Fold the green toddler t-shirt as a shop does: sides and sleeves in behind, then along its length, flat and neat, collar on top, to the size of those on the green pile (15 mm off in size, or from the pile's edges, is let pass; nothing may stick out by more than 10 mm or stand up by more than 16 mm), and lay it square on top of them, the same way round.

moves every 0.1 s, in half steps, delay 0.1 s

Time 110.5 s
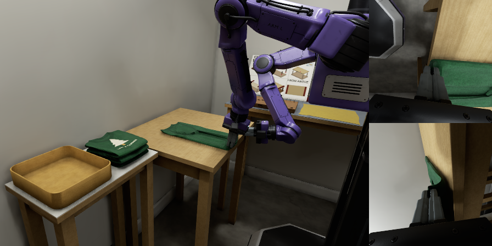C520 R566596495408514536512599493004e597525525 L553602467492598520414483549004e534477418

L503500499
hold
L500500500500500500507
hold
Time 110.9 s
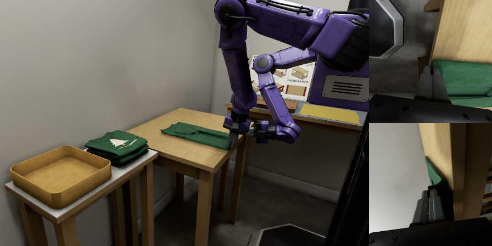C520 R566596495408514536512599493004e597525525 L553602466492598520414483549004e534477417

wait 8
R503500499499500497492 L501498498500500500492
R503500499497500494500 L503496499
R505500498493500487500 L503494499502500501500
R506500497491500482500 L504492497501500503500
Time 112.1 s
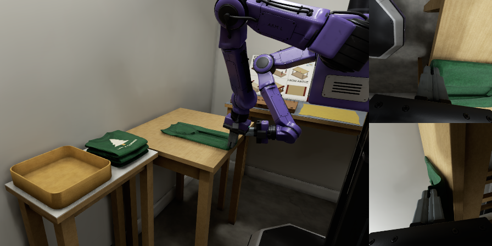C520 R566597495408515536513599493004e596524525 L553602466492598520414483549004e534477417

R509500496487500477500 L504490497503500504500
R510498494486500475500 L506488497503500504500
R512498495485500472500 L508488497503500504500
R512498495484500469500 L509488496502500505500
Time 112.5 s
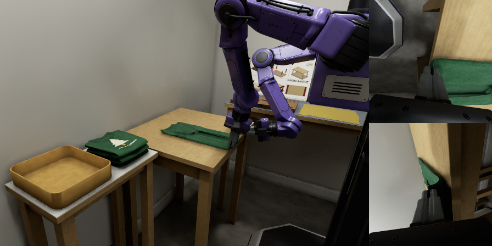C520 R568596494410527535523596486004e593517523 L554600466490597521415481548004e534476416

R512498495484500469500 L508488497502500505500
R513498493484500469500 L509488496502500505500
R513498493484500469500 L509488496503500504500
R513498493484500469500 L507488495504500505500
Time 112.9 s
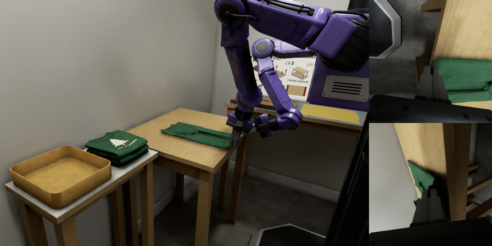C520 R569596493416544531538590478004e590506521 L555599465488597522415478548004e534476416

R513498493484500469500 L507488495
R513498493484502469500 L510490494502500505500
R513496493484500469500 L510490494
R513496493482500470500 L512490495501500503500
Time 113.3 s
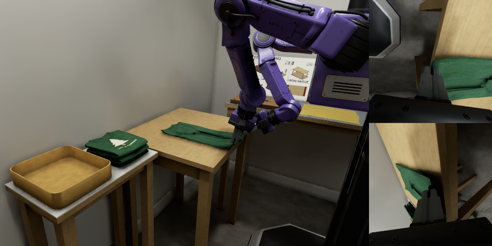C520 R571596492424559527552580471004e590496521 L556597465486596524416475548004e534475414

R513496493482500470500 L510490494
R513496493482500470500 L510492494
R513494493484500469500 L512492495
R513494493484500469500 L512492495
